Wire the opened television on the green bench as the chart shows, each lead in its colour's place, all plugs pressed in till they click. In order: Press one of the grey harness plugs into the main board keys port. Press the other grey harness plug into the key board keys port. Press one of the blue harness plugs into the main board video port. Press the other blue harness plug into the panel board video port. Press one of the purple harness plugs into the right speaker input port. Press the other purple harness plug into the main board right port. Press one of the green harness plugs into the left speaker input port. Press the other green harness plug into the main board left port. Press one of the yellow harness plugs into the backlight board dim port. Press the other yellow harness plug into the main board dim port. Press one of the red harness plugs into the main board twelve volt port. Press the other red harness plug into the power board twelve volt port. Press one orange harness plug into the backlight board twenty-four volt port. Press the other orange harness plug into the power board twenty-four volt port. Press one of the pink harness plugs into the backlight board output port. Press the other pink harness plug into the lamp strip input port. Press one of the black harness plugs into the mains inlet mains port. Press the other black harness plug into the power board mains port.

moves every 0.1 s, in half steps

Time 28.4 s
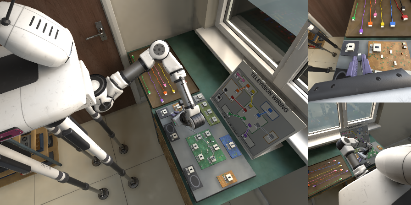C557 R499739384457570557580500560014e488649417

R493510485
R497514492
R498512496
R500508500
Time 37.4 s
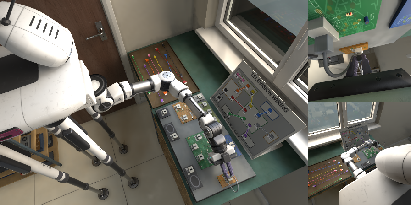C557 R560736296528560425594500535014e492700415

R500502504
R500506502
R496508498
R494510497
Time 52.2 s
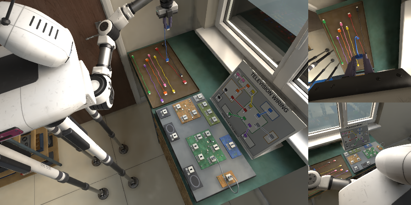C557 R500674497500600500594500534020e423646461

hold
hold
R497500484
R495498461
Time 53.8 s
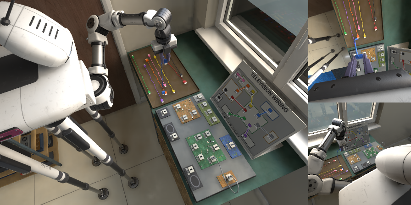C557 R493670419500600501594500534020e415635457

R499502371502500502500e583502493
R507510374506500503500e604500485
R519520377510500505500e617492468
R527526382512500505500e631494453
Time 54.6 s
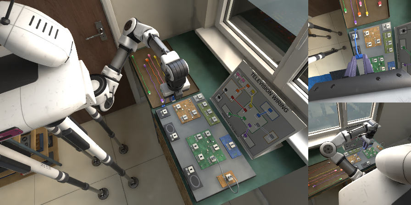C557 R501680368492598518594501535020e464634437

R527542404516500505500
R526544410516500505500
R526546414516500505500
R527546418516500505500
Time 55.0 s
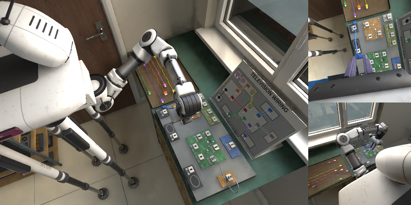C557 R507689348488594530594501535020e483636415

R534548429516500505500e551518402
R545548444516500505500e542524409
R559546463516500505500e533522419
R574548480516500505500e529526426
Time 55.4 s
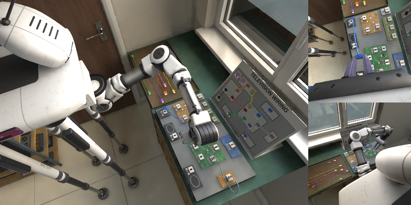C557 R516700335483589542594501535020e493641395

R583548493516500505500e526536432
R588548500516502505500e526548434
R590548502518502504500e520548428
R588550502518500504500e513540417
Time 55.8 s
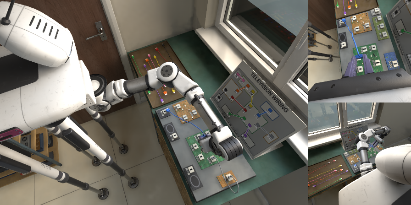C557 R535710334479582553594501535020e499650379

R582552501516500505500e506540412
R576554503514502505500e502548410
R560556503510502503500e503556424
R542554504508502501500e498554450
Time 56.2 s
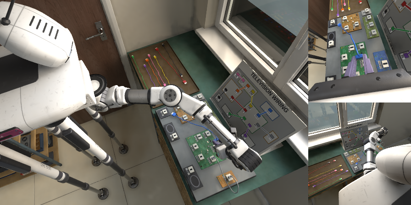C557 R550721334476575561593501536020e500661359

R522546504e500538472
R510534503
R504516502
hold
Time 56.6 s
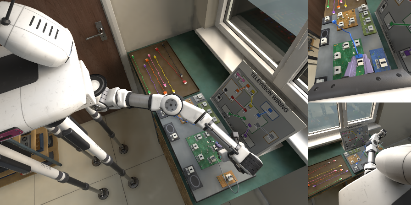C557 R553729334477574563594500535020e500667355

hold
hold
R498512496
R497522494498500502500
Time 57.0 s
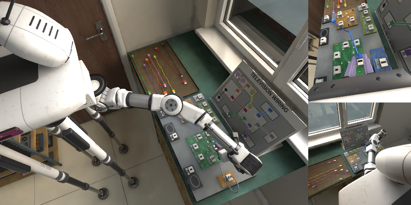C557 R553730334476574562594501535020e500668355

R497528492
R497526494
R496522496
R500514498
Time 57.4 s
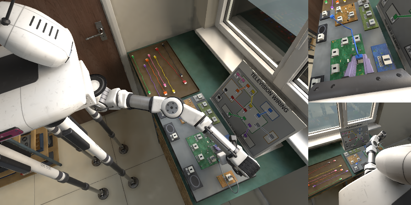C557 R552735332476575562594501535020e500671354

R500510500
R500510500
R496508500
R494508497
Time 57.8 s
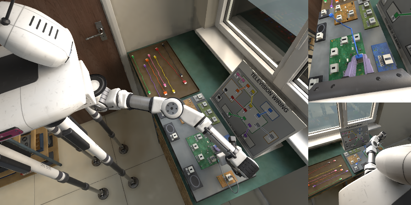C557 R552737332476575562594501535020e500672354

R502510500
R510512505
R506512503
R500512500
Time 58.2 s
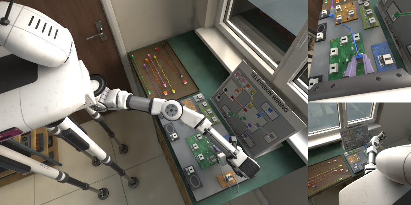C557 R552737332475574562594502535020e500674353

hold
hold
R500514500
R500516500
R500520500
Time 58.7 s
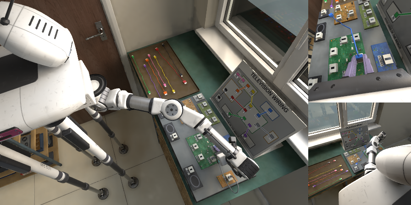C557 R552737332476574563594501535020e500674353

R500522500
hold
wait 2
R500510500
R500504502496500500513
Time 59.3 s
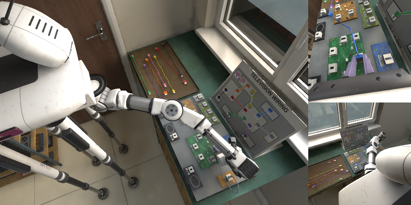C557 R552738332476574563594501535020e500674353

R500502502
hold
hold
hold
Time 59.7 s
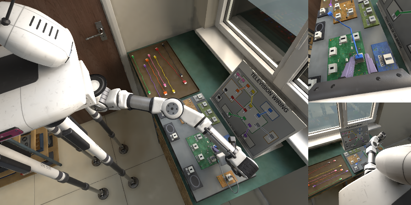C557 R552739333476575562594501535033e500673355

hold
hold
hold
R500490498
R500478496
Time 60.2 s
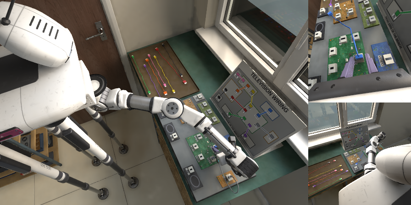C557 R552738332476575561594501535033e500673355

R498460498e500474498
R492448505502498500500e499460510
R478444520502496500500
R463450535502494502500
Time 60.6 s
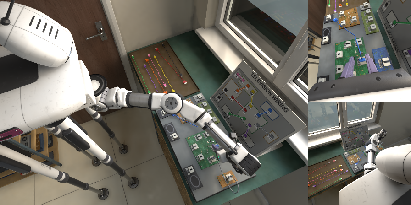C557 R550728334475575562593501536033e500665358

R445464553502494502500
R432478564502494500500e495438600
R425486572504492500500e489446597
R423492573504492502500e484454591
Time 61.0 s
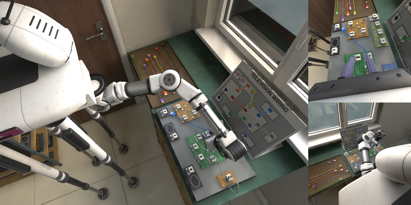C557 R536722347473574562591500540033e499652379

R423498573502492502500e480458587
R423502571502492502500e475460580
R425510572502492502500e475472574
R430520568502492502500e476482566
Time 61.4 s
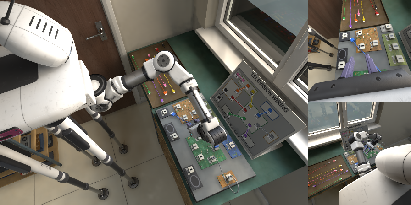C557 R520722362469572562589500545033e494644396

R436530561502492502500e479490556
R443536551502494502500e484496545
R459532536502496502500
R476522524502496500500
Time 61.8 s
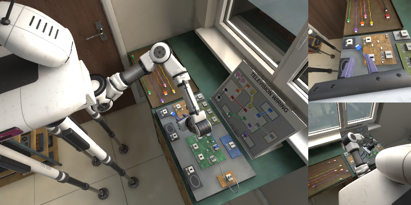C557 R508729374465571561587500549033e491643406

R489512513
hold
hold
hold
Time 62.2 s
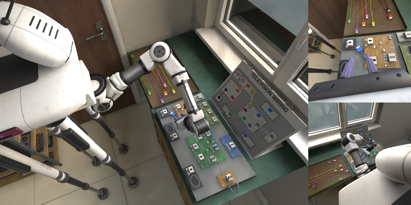C557 R506731375465571561587500550033e490643408

R495504506500494502496
R491510515500486500500
R486518527500476500500
R481522534500468500500
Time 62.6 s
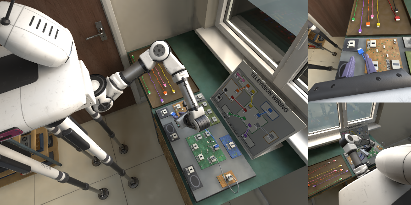C557 R504733379457571556579500561029e489644411

R479526536500464500500
R481526534500466500500
R486526527500476500500e490534543
R490526517498484500500e493536537
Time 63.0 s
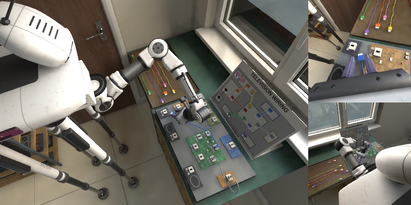C557 R500739386446571545564500576029e487649420

R495522510
R498514504
R500506500
hold
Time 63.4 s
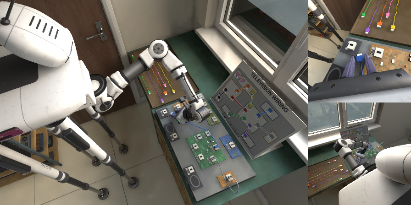C557 R500741386445571544563500578029e487652423

hold
R500500500500500500471
hold
hold
hold
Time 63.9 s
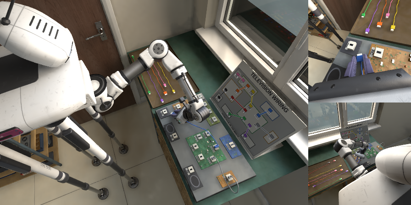C557 R500741387445571544563500578020e487652423

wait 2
R500494498
R498488496
R495484488
R494486479
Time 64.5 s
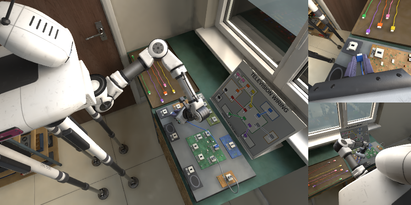C557 R499739385445571544563500578020e486651422

R494498477
R494512481
R497516488
R500512496
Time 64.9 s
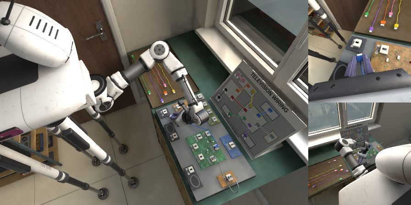C557 R498741381445571544563500578020e488653420

R500506500
hold
hold
hold
R500500500500500500512
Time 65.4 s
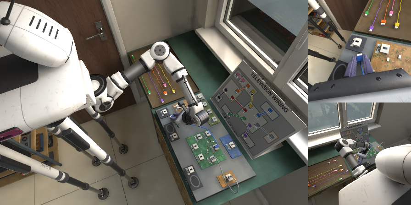C557 R498741381445571544563500578020e488653421

hold
hold
hold
hold
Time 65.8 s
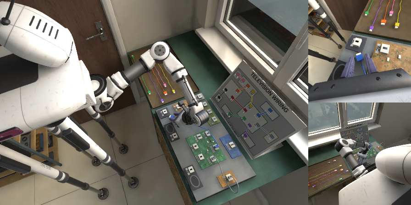C557 R498741381445571544563500578032e488653421

hold
R500496500502494500500
R498492500502490502500
R498490502502488502500e496492502
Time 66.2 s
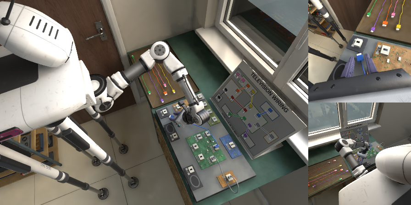C557 R498740381442570542559500581032e488653421

R498494502500486502500e496492504
R498502500500490502500
R498512500500494500500
R500514500
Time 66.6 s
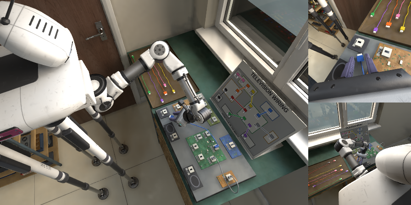C557 R497741381439570538553500584032e488653421

R500510500
hold
hold
hold
R500504500
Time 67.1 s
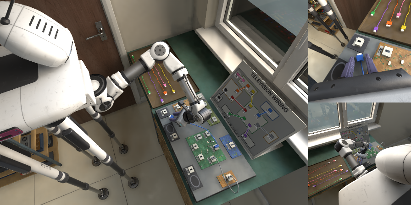C557 R497742381439570538554500584032e488654421

R500508502500498498468
hold
hold
hold
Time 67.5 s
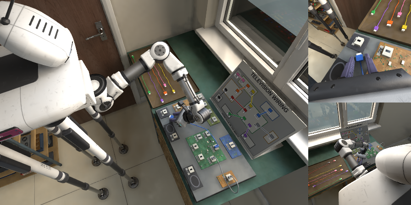C557 R497743382440570538553500585028e488655422

hold
hold
hold
hold
R500490500
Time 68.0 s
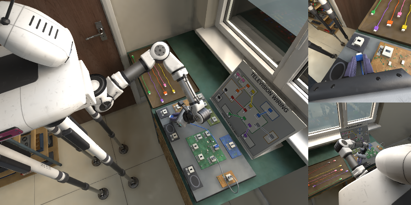C557 R497743382440570538553500585020e488655422

R500480500496502498500
R502466498491504493500
R506452497485506489500
R517446489479508484500
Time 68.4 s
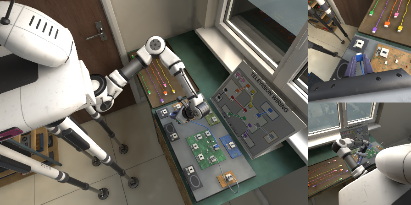C557 R499734381446577534556503583020e484649425

R530446483476510480500e467484535
R542452476474510478500e473498534
R551460470472510477500e480498522
R557470465472512477500e488508519
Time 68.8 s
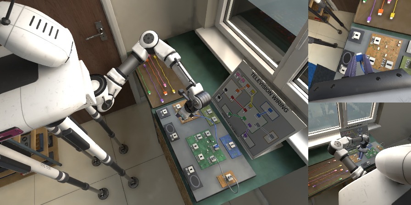C557 R508725375462590520564509577020e478646432

R559476463472512477500e498536522
R561486463472512477500
R564494461472512477500
R566496460472510477500
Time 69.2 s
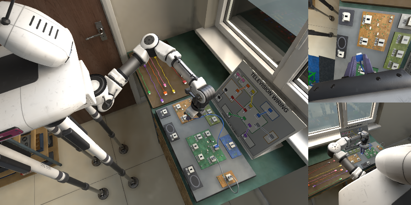C557 R522722367479598503572513568020e478653435

R566498460472510477500
R566502460472512477500e503532508
R564502459470512475500e503530506
R566500458470510475500e503534506
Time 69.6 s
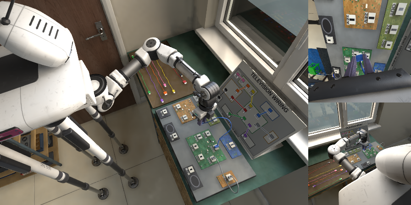C557 R536722358496598483580514559020e479660436

R566500460472510477500e506540505
R566502460472512477500e508544501
R566502460472512475500
R566502460472510475500
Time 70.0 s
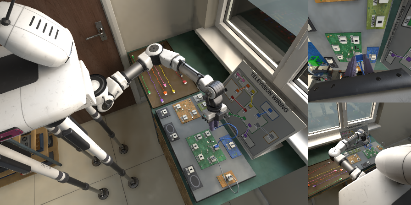C557 R551722349510592463587511549020e481669436

R564502459470510477500
R566506460470512477500e511556489
R564510459472512475500
R558510461474510478500
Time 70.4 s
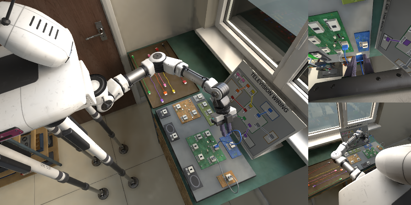C557 R565723341520580443592505539020e484682433

R551512466478508482500
R538512475483506486500
R525508484489504489500
R513504493
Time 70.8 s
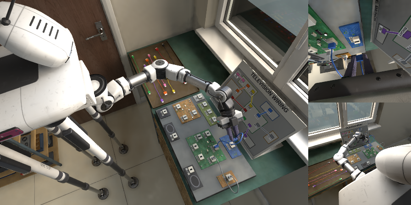C557 R572725336525571434594500535020e486692429

R504500496498500498500
hold
R498500500
R498504500
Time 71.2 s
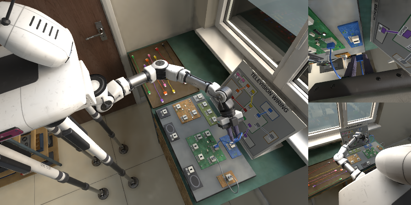C557 R572725336525570434594500535020e486692429

R498516500
R498530498502502502500e500508496
R498540498504502502500e500508496
R496544498e500512496
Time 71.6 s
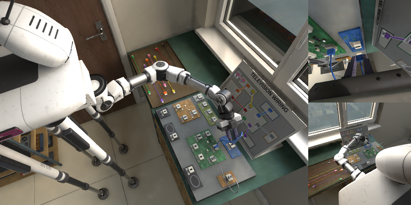C557 R572732336524572435594500534020e486694429

R498534500502500500500
R500520500
R500514500
R500512500
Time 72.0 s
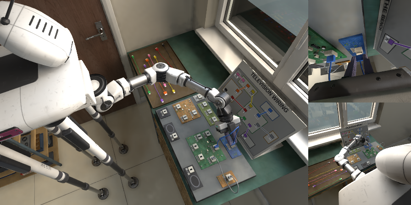C557 R572736335524572435594500534020e486696428

R496510500
R494510499
R500512502
R508514503
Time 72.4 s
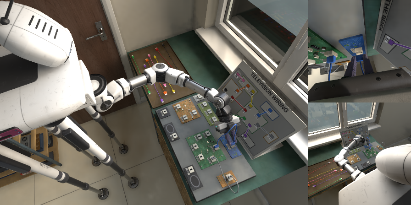C557 R571736336524571434594500534020e485697429

R506516503
R502518500
R496514498
hold
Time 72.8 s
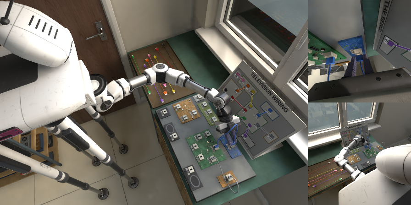C557 R572737336525571434594499535020e485698428

hold
R498516500
R498518500
R498520500
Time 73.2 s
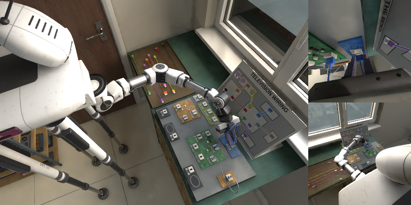C557 R572737336525571434594499535020e485698428

R498522500
hold
hold
hold
